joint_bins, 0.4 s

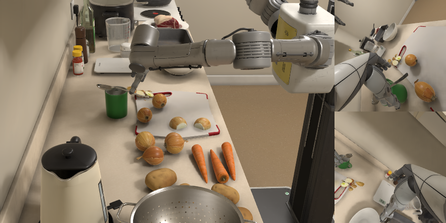R joints 105 67 -58 95 -94 96 -129, 582 -175 361, 0 0 -100, 100 0 0, 104, tips 9 -10 133, 25 112 135, 7 113 135, -11 113 131. L joints 93 64 -98 79 -33 54 85, 686 177 127, 29 -7 -95, 20 98 -1, 100, tips 9 8 134, 24 -109 136, 6 -107 135, -12 -110 132. Torso joints 668. Camera 700 1596 754, -8 -89 -46, -100 7 3

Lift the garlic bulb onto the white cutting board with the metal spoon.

128 128 128 128 128 128 128 255 128 128 128 128 128 128 128 128 128 128 128 128 142 126 119 136 103 127 128 170 130 117 128 128 139 128 128 137 128 128 139 128 128
